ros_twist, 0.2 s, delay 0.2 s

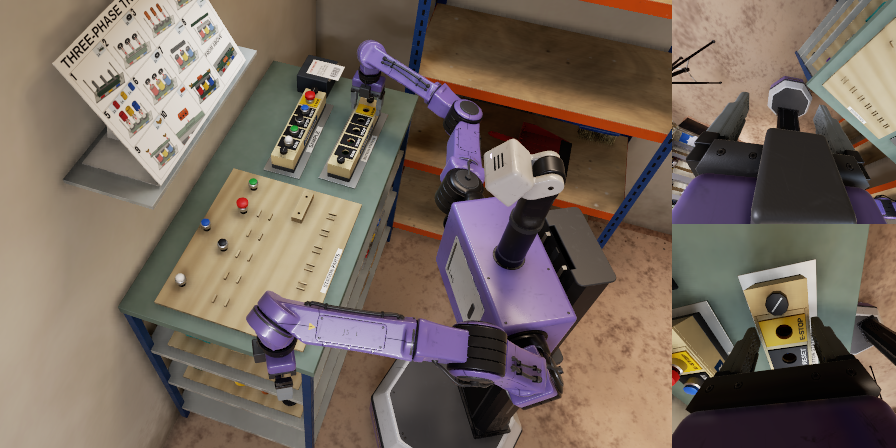R 181 -774 82, 0 0 -100, -87 50 0, 72. L 564 161 320, 0 0 -100, 0 -100 0, 94. Base. Camera 569 610 1397, -13 -58 -81, -98 18 3

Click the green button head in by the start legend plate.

right_twist: {linear: {x: 0.051, y: 0.030, z: 0.122}, angular: {x: 0.00, y: 0.00, z: 0.00}}
right_gripper: {position: 0.072}
left_twist: {linear: {x: 0.000, y: 0.000, z: 0.000}, angular: {x: 0.00, y: 0.00, z: 0.00}}
left_gripper: {position: 0.094}
cmd_vel: {linear: {x: 0.000, y: 0.000}, angular: {z: 0.00}}
